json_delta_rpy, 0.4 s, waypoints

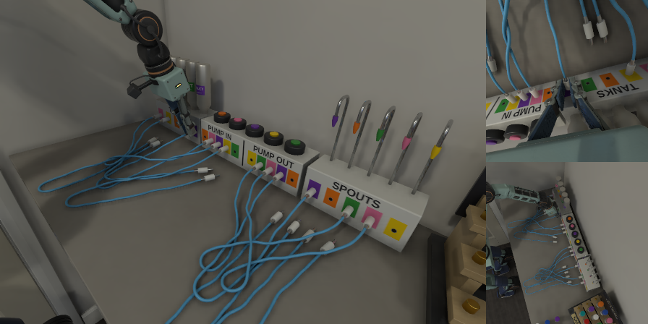R 615 140 927, 36 0 -93, -1 100 0, 12. Base. Camera 220 -419 1227, 65 56 -52, 68 -74 6

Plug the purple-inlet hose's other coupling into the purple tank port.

{"arm": {"position": {"x": -0.1, "y": 0.0, "z": 0.0}, "grip": 0.20}}
